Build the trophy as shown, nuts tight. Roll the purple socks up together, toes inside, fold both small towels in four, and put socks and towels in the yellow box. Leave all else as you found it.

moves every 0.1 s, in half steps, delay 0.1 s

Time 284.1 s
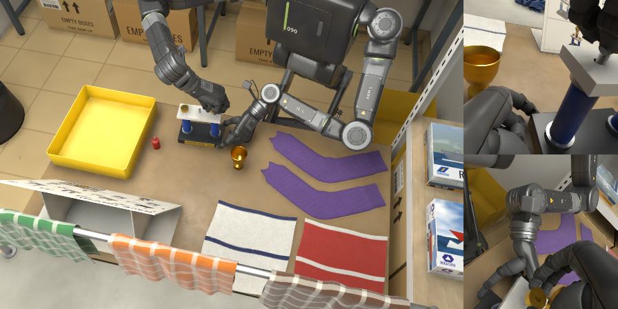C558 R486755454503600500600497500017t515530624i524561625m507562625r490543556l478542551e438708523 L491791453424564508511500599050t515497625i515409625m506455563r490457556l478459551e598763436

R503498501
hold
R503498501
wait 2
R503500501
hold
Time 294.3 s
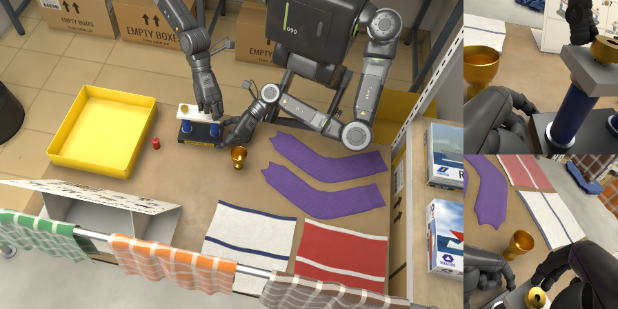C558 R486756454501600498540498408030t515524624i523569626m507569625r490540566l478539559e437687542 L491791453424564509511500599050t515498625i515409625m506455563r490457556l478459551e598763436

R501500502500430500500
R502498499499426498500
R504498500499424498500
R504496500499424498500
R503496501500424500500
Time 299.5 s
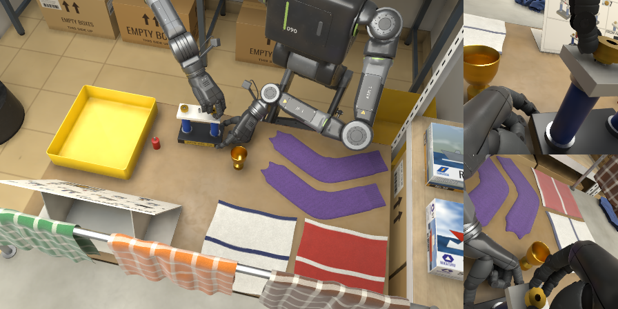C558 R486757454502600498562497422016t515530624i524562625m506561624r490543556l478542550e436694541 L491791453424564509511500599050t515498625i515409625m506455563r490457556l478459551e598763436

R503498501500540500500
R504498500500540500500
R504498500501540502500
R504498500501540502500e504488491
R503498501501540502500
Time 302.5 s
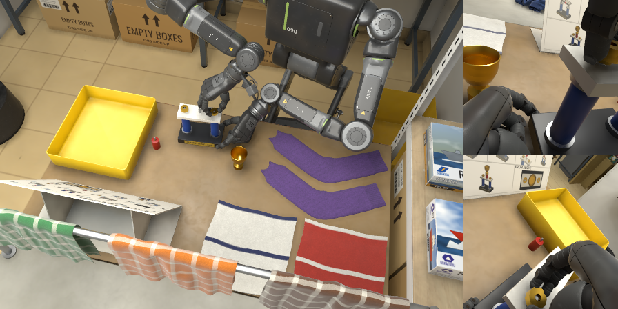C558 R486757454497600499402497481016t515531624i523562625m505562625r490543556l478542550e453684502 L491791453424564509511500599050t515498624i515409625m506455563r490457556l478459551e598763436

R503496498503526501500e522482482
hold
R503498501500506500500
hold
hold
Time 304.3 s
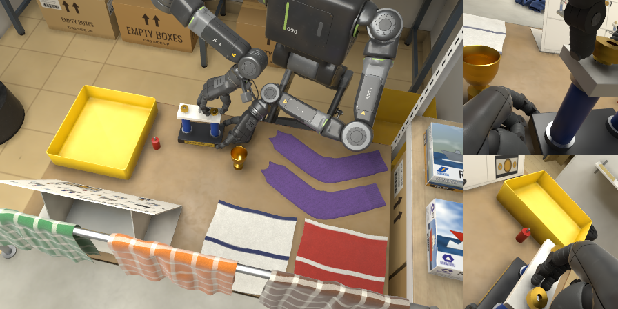C558 R486757454496600500400496499030t515524624i523569626m506570625r490540561l478539556e457681499 L491791453424564509511500599050t515498624i515409625m506455563r490457556l478459551e598763436

R501498502500462500500l500500502
R500498504500442500500r500500502e476490538
R502498503500430500500l501500501
R500498504500426500500l501500501
R501498502500424500500e458502567
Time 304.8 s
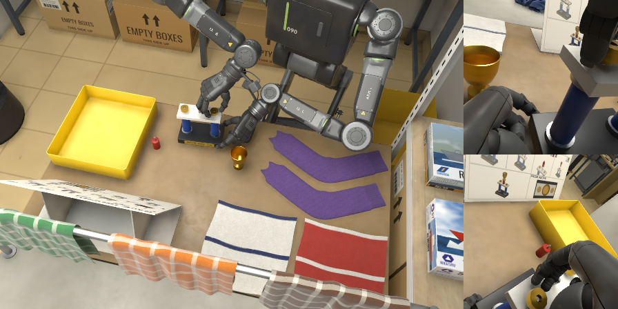C558 R487757454497600499410497457030t515524624i523569626m506569625r490540566l479539559e453679506 L491791453424564509511500599050t515498625i515409625m506455563r490457556l478459551e598763436

R501498502500424500500
R501498502500424500500e459506580
R500498504499424498500
R501496502499426498500
R501496502499426498500e471514580
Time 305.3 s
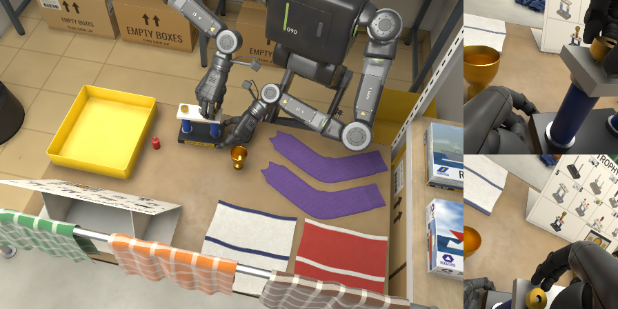C558 R486757454498600498454497411030t515524624i523569626m506569625r490540566l479539559e443681524 L491791453424564509511500599050t515498625i515409625m506455563r490457556l478459551e598763435

R501498502500424500500
R501498502500424500500e482522560
R500498500500426500500
R500498500499432498500
R500498500499436498500
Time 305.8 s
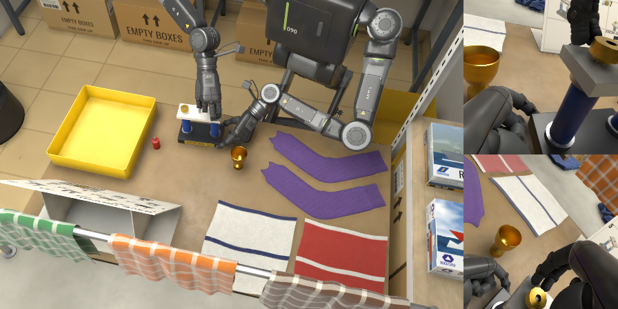C558 R486757454500600497517497401030t515524624i523569626m506569625r490540566l479539559e438685539 L491791453424564509511500599050t515498624i515409625m506455563r490457556l478459551e598763436

R502498499500436500500e492526507
R502498499500436500500e487554501
R500498500500434500500
R501498502500428500500
R503498501499424498500
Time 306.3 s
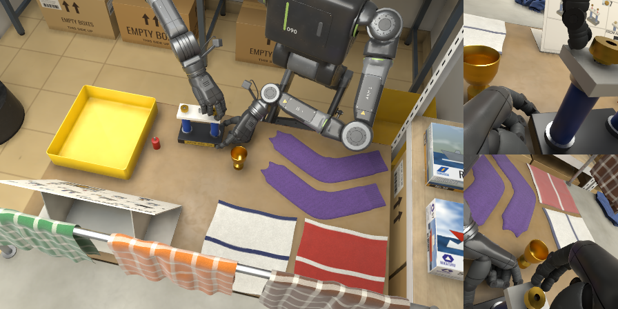C558 R486757454502600498566497425030t515524624i523569626m506569625r490540566l479539559e436692541 L491791453424564509511500599050t515498624i515409625m506455563r490457556l478459551e598763436

R504498500499422498500
R504498500500422500500
R504498500500424500500
R503498501500432500500e515506440
R503498501500448500500
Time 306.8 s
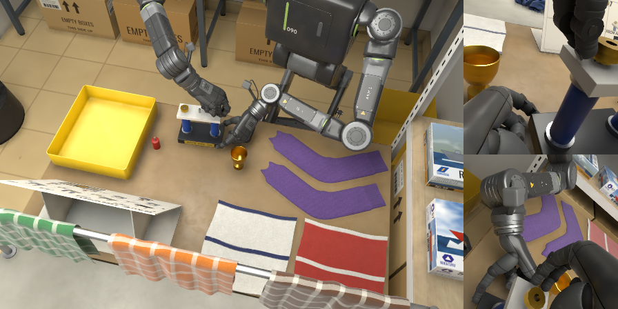C558 R486757454504600500598496481030t515524624i523569626m506569625r490540566l479539559e437700530 L491791453424564509511500599050t515498624i515409625m506455563r490457556l478459551e598763436

R503496501500466500500
R503498501
hold
hold
Rt500503500i500496500m500497500
Rt500505500i500494500m500495500
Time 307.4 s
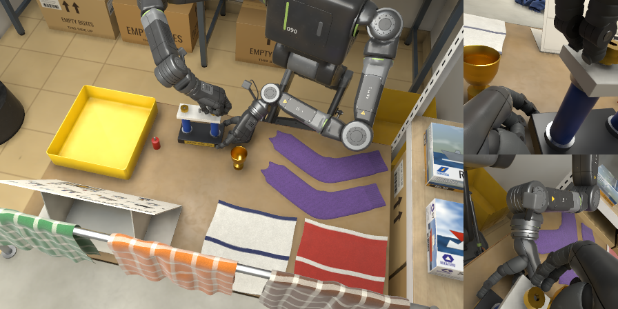C558 R486757454504600500600496501030t515524624i523569626m506569625r490540566l479539559e439701523 L491791453424564509511500599050t515497624i515409625m506455563r490457556l478459551e598763436

Rt500505500i500494500m500495500
Rt500505500i500494500m500495500
Rt500499500i500499499m500495500
Rt500499500i500499499m500495500
Rt500507498i499494498m500498498
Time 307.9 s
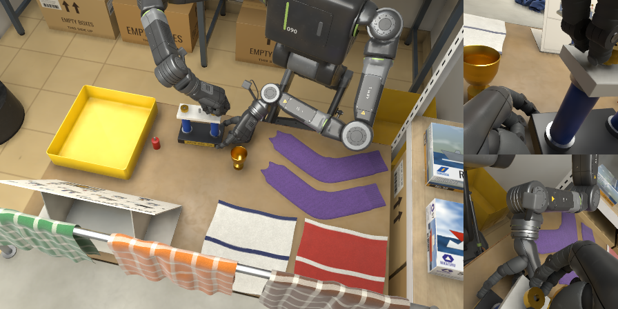C558 R486757454504600500600496501021t515527625i524564626m506563626r490540566l479539559e439701523 L491791453424564509511500599050t515498624i515409625m506455563r490457556l478459551e598763436

Rt501516496i499489498m500494497r500500497l500500498
Rt502520494i498488497m499492496
Rr500500497l500500497
Rr500500497
Ri498488496r500500497l501501498
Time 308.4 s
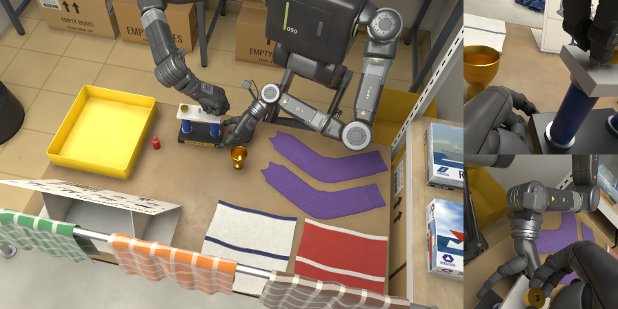C558 R486757454504600500600496501017t515530624i524562626m505561625r490540563l479539556e439701523 L491791453424564509511500599050t515498624i515409625m506455563r490457556l478459551e598763436

Rr500500497l501501498
hold
R503498501500504500500r500500497l500500498
R503498501500512500500
R503498501499522503500t501517495m501494498r500501498l500500498
R503498501499532503500
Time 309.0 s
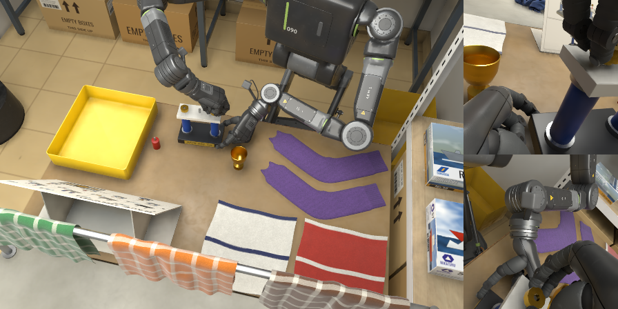C558 R486757454504600500600496497016t515530624i524562626m505560625r491540559l479540553e439701524 L491791453424564509511500599050t515498624i515409625m506455563r490457556l478459551e598763436

R501498502500538500500
R501498502500540500500r499501499l500501499
R503498501500540500500e493486535
R503498501498540501500t504519494i498488496m499493497r499501499
R503498501500540500500t504518495m499494497r500501499
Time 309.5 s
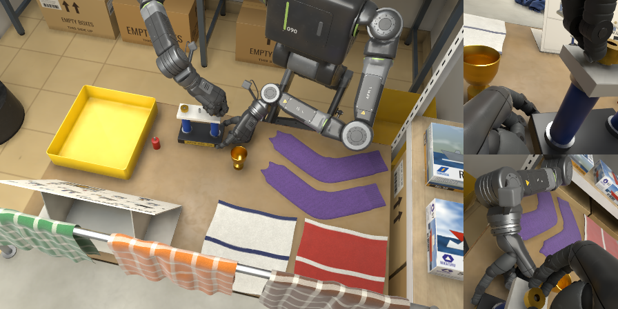C558 R486757454503600500594497467017t513530624i524562626m507561625r490541557l479541551e437699531 L491791453424564509511500599050t515498624i515409625m506455563r490457556l478459551e598763436

R503498501500538500500r500502499
R503498501500538500500
R503498501498540501500
R503498501498540501500
R503498501500540500500e501476521
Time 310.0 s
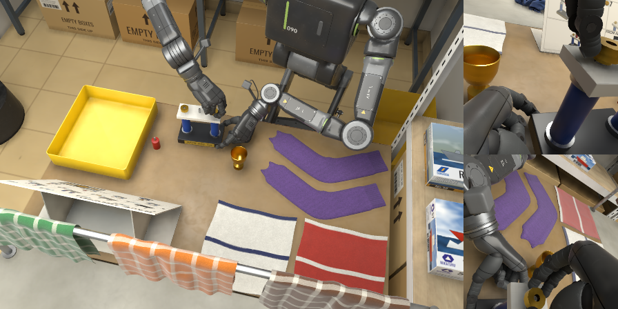C558 R486757454503600498578497437016t514530624i525561626m506560624r490543556l478541551e436696538 L491791453424564509511500599050t515497624i515409625m506455563r490457556l478459551e598763436

R503498501501540502500
R503498501501540502500t505518494m500495498
R503498501500538500500
R503498501500540500500
R504498502500540500500
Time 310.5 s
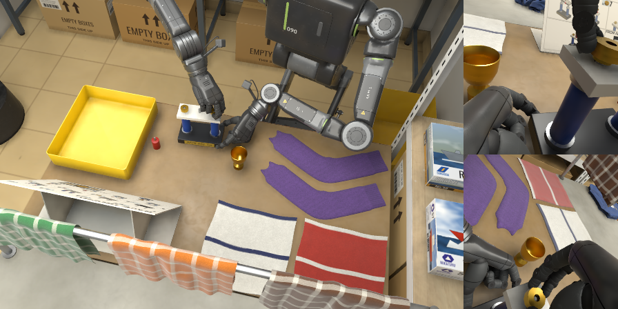C558 R486757454502600498553497415016t514530624i525561626m506561625r490543556l478541551e436691542 L491791453424564509511500599050t515498624i515409625m506455563r490457556l478459551e598763436

R505498501500540500500t505519494i497487495e503482501
R505498501500540500500t505520493m500494498
R504498500501540502500t505523492i496485494m500493497
R504498500500540500500t506525491i496484494m500491497
R504498500500540500500
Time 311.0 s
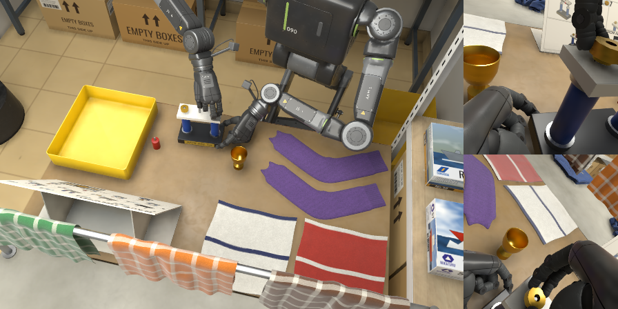C558 R486757454501600497521497402016t514530624i525561625m506561625r490543556l478541551e437688541 L491791453424564509511500599050t515497624i515409625m506455563r490457556l478459551e598763436

R504498500500540500500m500492497
R504498500501540502500
R504498500500540500500e506494471
R504498500500540500500
R504498500500540500500
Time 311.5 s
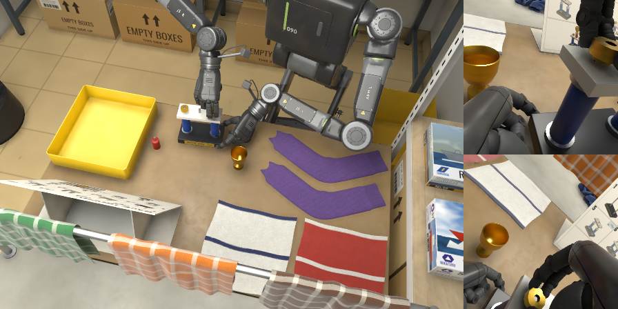C558 R486757454500600497487497401016t515530624i524561625m506560625r490543556l478541551e437688536 L491791453424564509511500599050t515497624i515409625m506455563r490457556l478459551e598763436

R504498500501540502500
R504498500501540502500
R504498500501540502500e516488453
R504498500500540500500
R504498500500540500500
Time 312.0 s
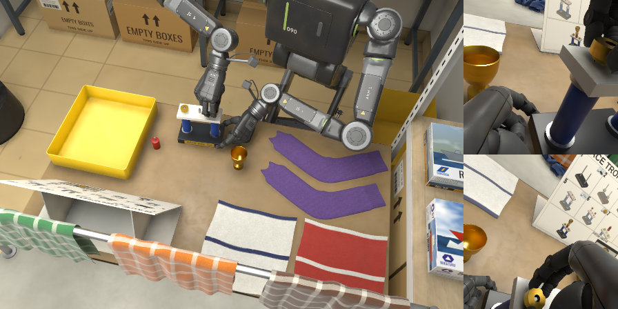C558 R486757454498600497455496411016t515530624i524561625m506560625r490543556l478541551e440687527 L491791453424564509511500599050t515497624i515409625m506455563r490457556l478459551e598763436

R504498500500540500500
R506498499503540501500
R506498499503540501500e524492451
R506498499501540502500
R504498500500540500500
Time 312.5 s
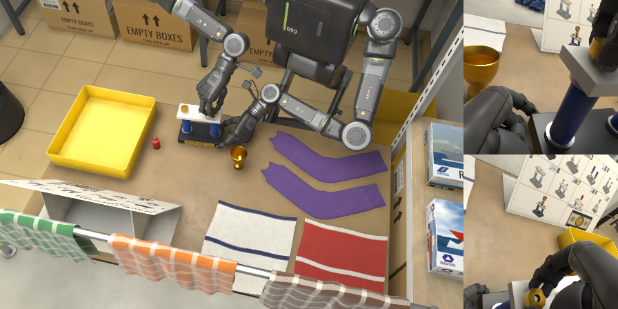C558 R486757454497600498427497431016t514530624i524561625m506560625r490543556l478541551e444685516 L491791453424564509511500599050t515497624i515409625m506455563r490457556l478459551e598763436

R504498500500540500500
R504498500502540499500e524494462
R506498499503540501500
R506498499503540501500
R506498499500540500500
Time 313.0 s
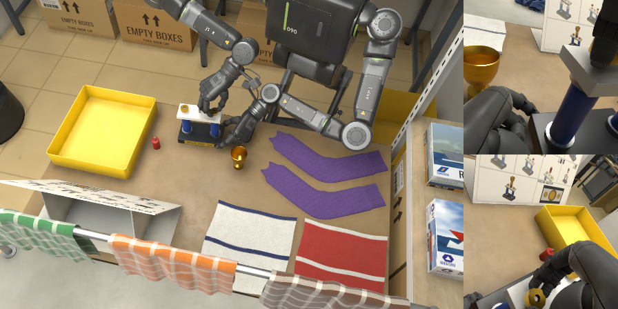C558 R486757454497600498409496460016t514530624i524561625m506560625r490543556l478541551e450684507 L491791453424564509511500599050t515497624i515409625m506455563r490457556l478459551e598763436

R504498500500540500500e522496471
R504498500502540499500e527484472
R505498497502534499500e530476475
R506498499502528499500
R504498500500518500500e516486488
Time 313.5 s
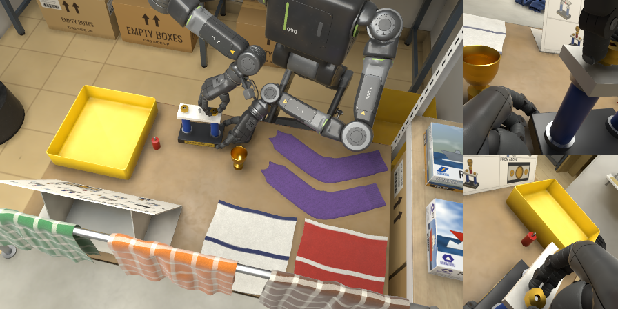C558 R486757454496600500400496491016t514530624i524561626m506561625r490543556l478541551e455682500 L491791453424564509511500599050t515497624i515409625m506455563r490457556l478459551e598763435

R504498500t507525491i497483493m500492497
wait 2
Rt505518495i497488496m500494498
Rt501505499i499496499m500498499
Rt500499500i500501500m500501500
Rt500499500i500501500m500501500
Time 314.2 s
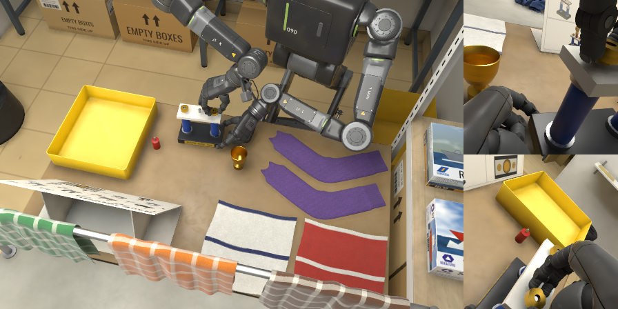C558 R486757454496600500400496499017t514529624i524562626m505561625r490543556l478541551e457680499 L491791453424564509511500599050t515497624i515409625m506455563r490457556l478459551e598763435

Rt501499500i500502500m500502500
Rt501498500i500502500m500502500
Rt501494500i500507500m500506500r500499502l500499502
Rt501496500i500506500m501506500r500497503l500499503
Rm501506499r500498506
Ri499501500m501502500r500500504l501499505
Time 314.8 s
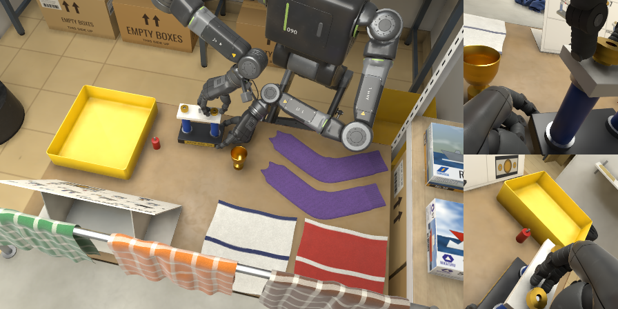C558 R486757454496600500400496499030t514524624i524569626m505568626r490542558l478540553e457681499 L491791453424564509511500599050t515498624i515409625m506455563r490457556l478459551e598764435

R501498502500498500500m500499500r500500503
R501498502500484500500r500500502l500499504
R501498502500468500500t500501500m500499500r500500502
R502498503500448500500r500500502l500500502
R500498504500434500500r500500502
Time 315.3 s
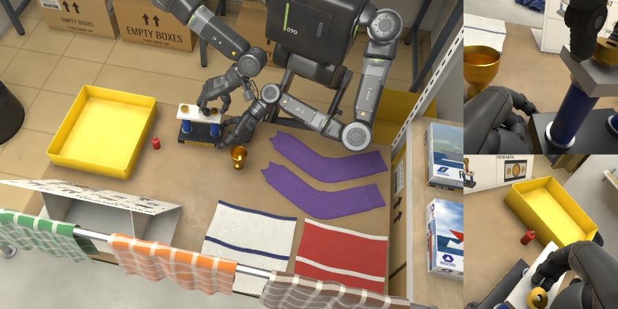C558 R486757454496600500401496489031t515524624i523570626m506569625r490541563l478539559e456680501 L491791453424564509511500599050t515498624i515409625m506455563r490457556l478459551e598764435

R500498504500424500500e464496557
R499498503500424500500r500500501
R501496502500424500500
R501498502500424500500e458510578
R501498502500424500500
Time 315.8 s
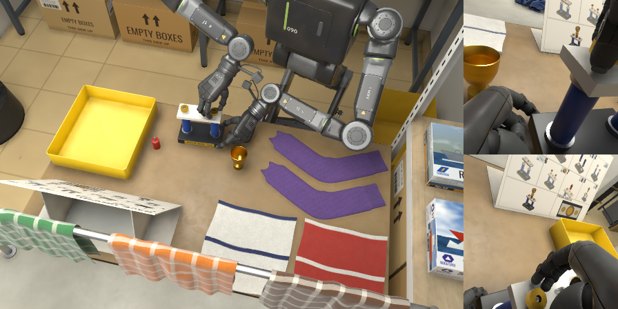C558 R486757454497600498425497433030t515524624i523570626m506569625r490541565l478539560e447680515 L491791453424564509511500599050t515497625i515409625m506455563r490457556l478459551e598763436

R501498502499426498500e466512583
R501496502499426498500
R501496502499424498500
R501498502500424500500
R499498503500424500500e487518552
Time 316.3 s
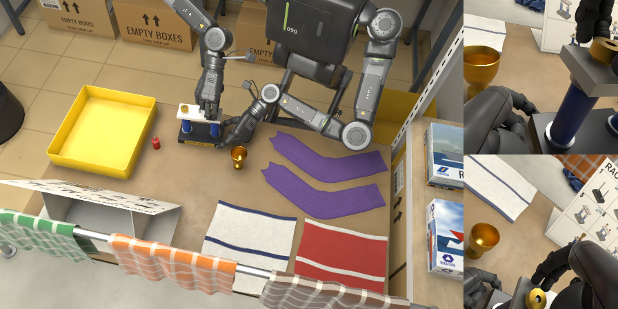C558 R486757454499600497481497402030t515524624i523570626m506569625r490541566l478539560e439683534 L491791453424564509511500599050t515497625i515409625m506455563r490457556l478459551e598763436

R501498502502428499500
R500498500501432497500
R501498497499436498500e493522509
R501498497498436501500e488548503
R500498500500434500500e487562494
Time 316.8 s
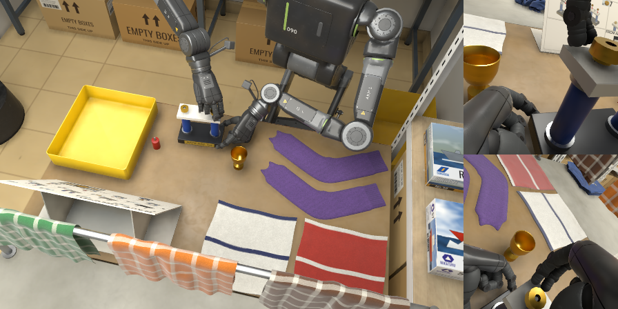C558 R486757454501600498540497409030t515524624i523570626m506569625r490541566l478539560e437686541 L491791453424564509511500599050t515497625i515409625m506455563r490457556l478459551e598763435

R501498502500430500500
R503498501499424498500
R504498500499422498500
R504498500500422500500
R503498501500424500500e512512439
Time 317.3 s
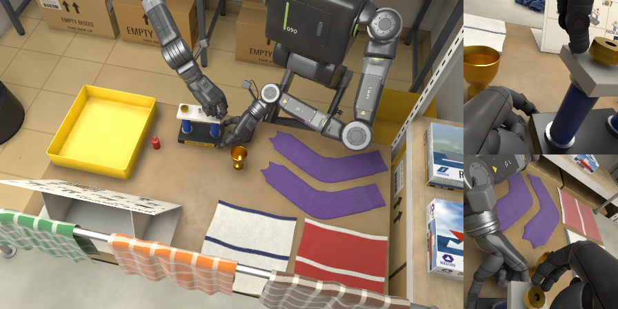C558 R486757454503600499585497448030t515524624i523570626m506569625r490541566l478539560e436698536 L491791453424564509511500599050t515498624i515409625m506455563r490457556l478459551e598763436

R503498501500430500500
R503496501500444500500
R503498501500462500500
R503498501
hold
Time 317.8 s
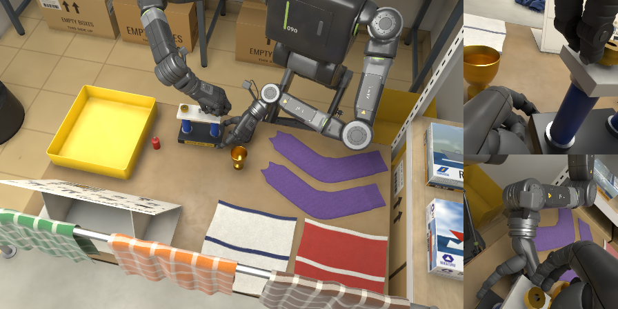C558 R486757454504600500600496498030t515524624i523570626m506569625r490541566l478539560e439701524 L491791453424564509511500599050t515498624i515409625m506455563r490457556l478459551e598763436

hold
hold
Rt500502500i500496500m500498500
Rt500505500i500493500m500495500
Ri500493500m500495500
Rt500504500i500493499m500495500
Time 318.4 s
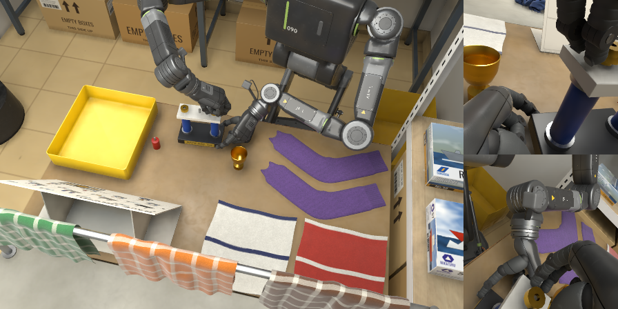C558 R486757454504600501600496500023t515527624i523565626m506566625r490541566l478539560e439701523 L491791453424564509511500599050t515497624i515409625m506455563r490457556l478459551e598763436

Rt500499500i500498499m500495500
Rm500495500
Rt500501499i500497499m500499499
Rt501511498i499493499m500496498r500500499l500500499
Rt502519495i499489497m500492496r500500497l501500497
Ri498489497
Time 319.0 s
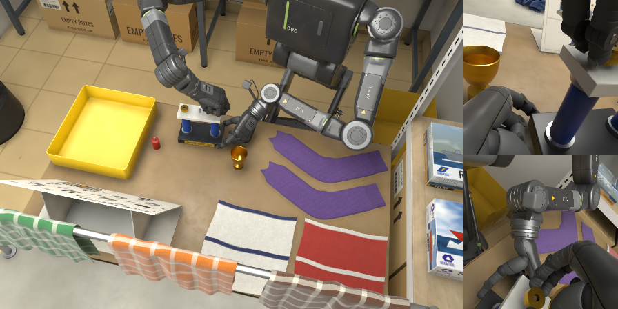C558 R486757454504600501600496500018t515529624i524563626m506562625r490541565l478539559e439701523 L491791453424564509511500599050t515498624i515409625m506455563r490457556l478459551e598763436

Rt501518494i498488496m499491496r500500497l501501497
Rt501518494r500500497l501500498
Rt502519494i498488496l500500498
Ri498487496m500491496r500500497l500500498
Rt502520494l500500498
Rr500501497l500501498
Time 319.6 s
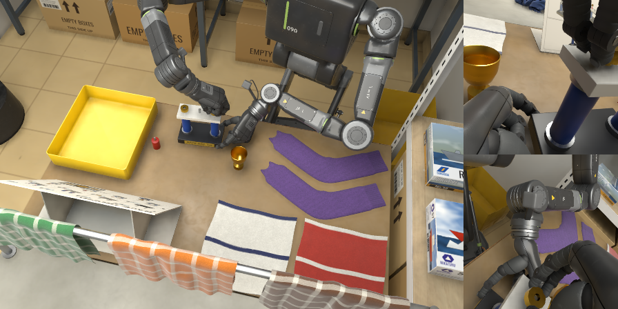C558 R486757454504600501600496500016t515530624i525562626m506561625r490541560l479540555e439701523 L491791453424564509511500599050t515498624i515409625m506455563r490457556l478459551e598763436

R503498501500502500500t502521493m500490496l500501498
R503498501500510500500l500501498
R503498501498520501500t503522492i497487495r499501499
R503498501498530501500l500501499
R501496502500536500500t503523492i496486495r500501499e491492531
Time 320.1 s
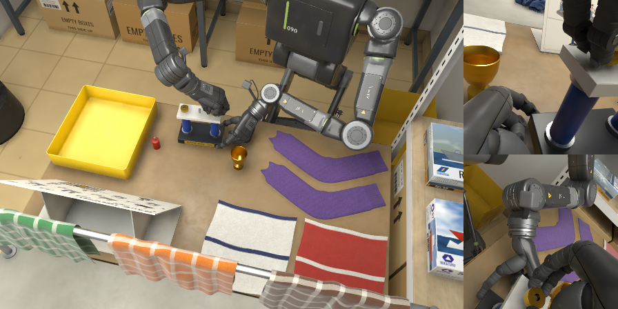C558 R486757454504600500600496494016t515530624i525562626m506561625r490542557l478541552e438701525 L491791453424564509511500599050t515498624i515409625m506455563r490457556l478459551e598763436

R503498501500538500500m499489495r500501499
R503498501500540500500t504524491
R503496501500540500500t504525491i497485495
R503498501500540500500e495486531
R503498501500540500500
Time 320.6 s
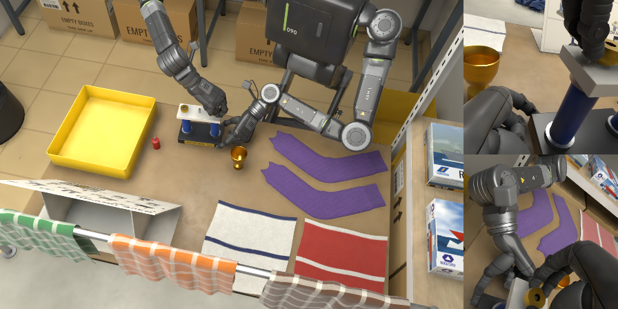C558 R486757454503600499592497462016t515530624i524562626m506560625r490543556l478542551e436700533 L491791453424564508511500599050t515498624i515409625m506455563r490457556l478459551e598764435

R503498501498540501500
R503498501498540501500
R503498501500538500500
R503498501500540500500e501480518
R503498501501540502500
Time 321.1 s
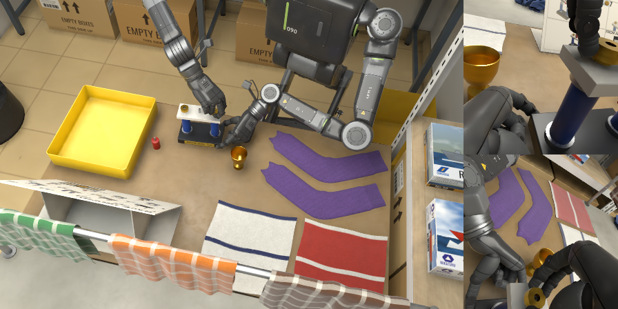C558 R486757454503600498574497433016t515530624i524562626m506560625r490543556l478542551e435696539 L491791453424564509511500599050t515497624i515409625m506455563r490457556l478459551e598763436

R503498501501540502500
R503498501500538500500
R503498501500538500500e502478508
R503498501500540500500
R503498501500540500500
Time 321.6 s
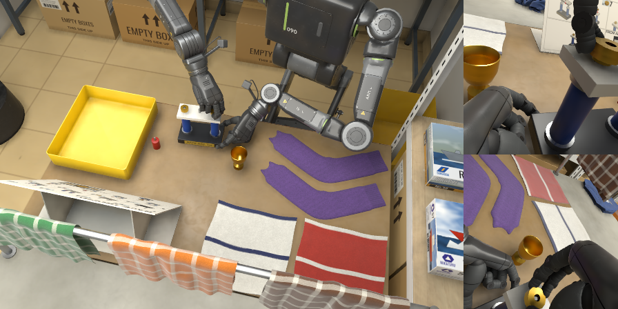C558 R486757454502600497548497412016t515530624i524562626m506560625r490543556l478542551e436691542 L491791453424564508511500599050t515497624i515409625m506455563r490457556l478459551e598763436

R504498502500540500500t503525491i497485494m500491496
R504498500501540502500
R504498500501540502500e502496485
R503498501500540500500
R503498501498540501500
